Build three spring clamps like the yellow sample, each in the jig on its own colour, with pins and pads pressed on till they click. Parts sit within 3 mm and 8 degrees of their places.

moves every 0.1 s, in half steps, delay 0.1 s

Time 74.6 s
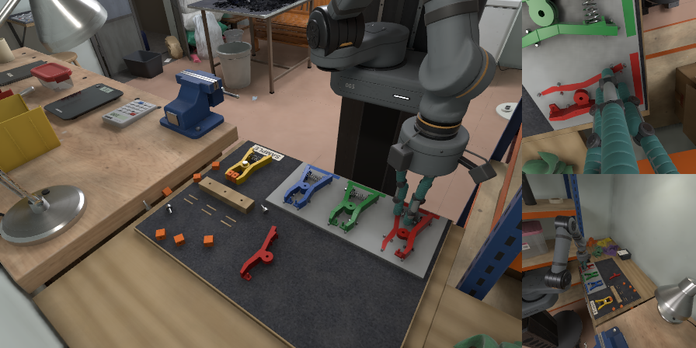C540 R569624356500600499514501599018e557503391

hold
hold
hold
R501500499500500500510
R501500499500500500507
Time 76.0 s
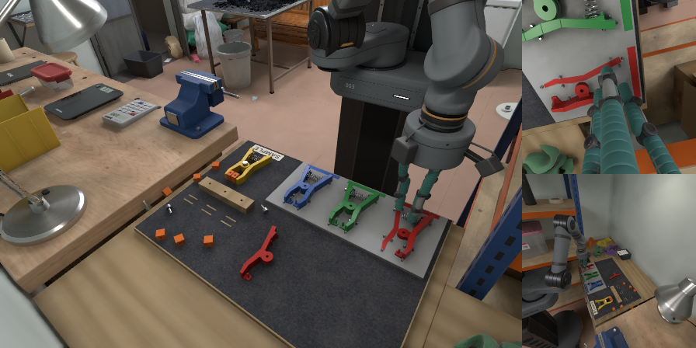C540 R569618356500600499514501599026e556501393

R449486492501456501506
R420496485503446500500
R398500482501444499500
R384500480500444500500
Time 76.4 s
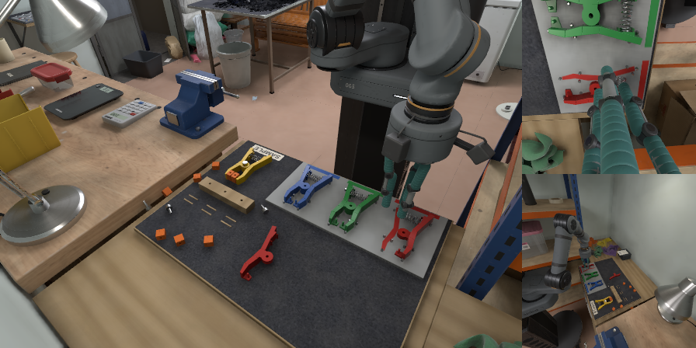C540 R559614354500600500487500599026e550499394

R378500480500444500500
R380502478499446501500
R378506477499446501500
R378506477499446501500
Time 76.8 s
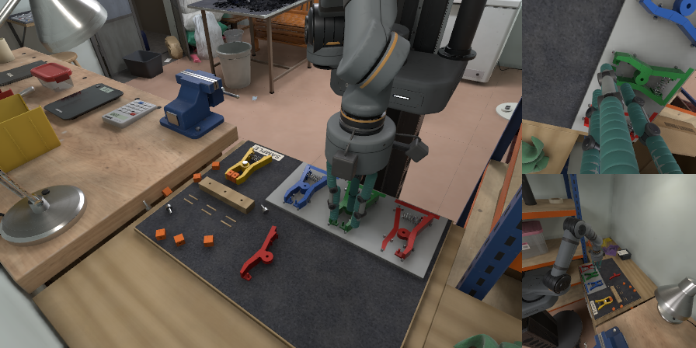C540 R529615349500600500444500583032e532503393

R380508478499446501500
R391512481499448501500
R404514481499452501500
R427518486499460501500
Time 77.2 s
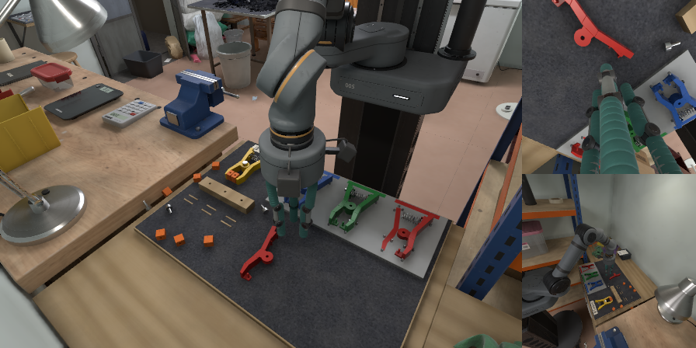C540 R507616345500600500419501559032e522508390

R453520490499472501500
R477512496499486501500
hold
hold
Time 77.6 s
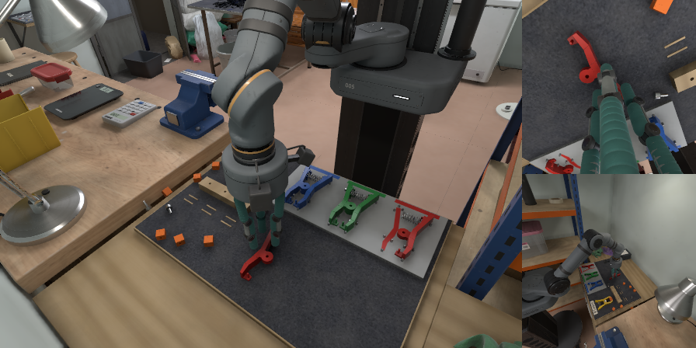C540 R495620343500600500408501540032e515514388

hold
R501510499
R503518500
R503524500
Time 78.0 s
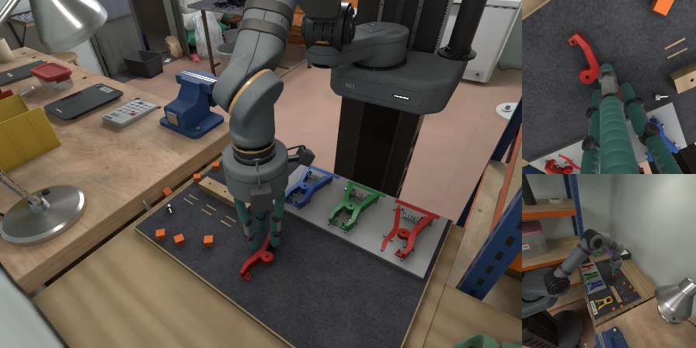C540 R495620343500600499408500540032e515514388

R500524500
R500518500
R500508500500498500500
hold
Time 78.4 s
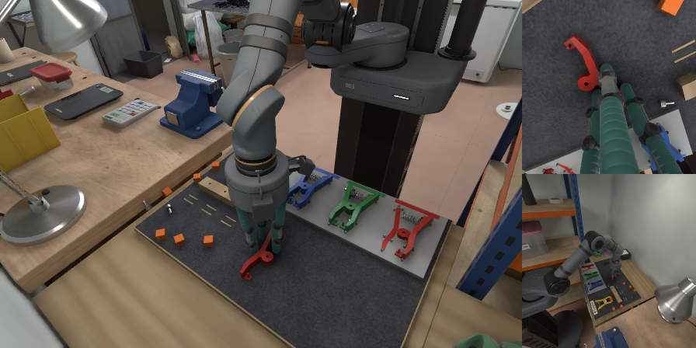C540 R495625343500600499408500540032e514516386

R500500500
R500500500500500500477
hold
hold
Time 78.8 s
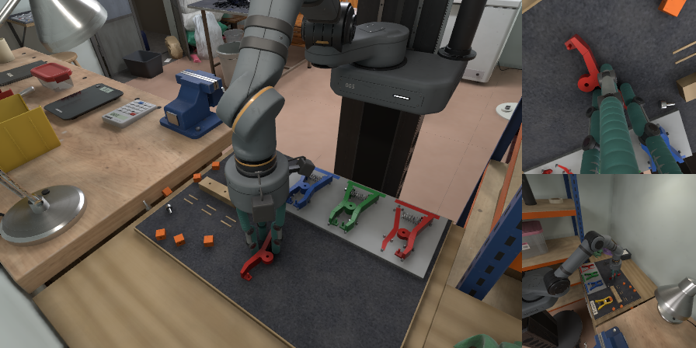C540 R496625343500600499408500539029e514517386

hold
hold
hold
hold
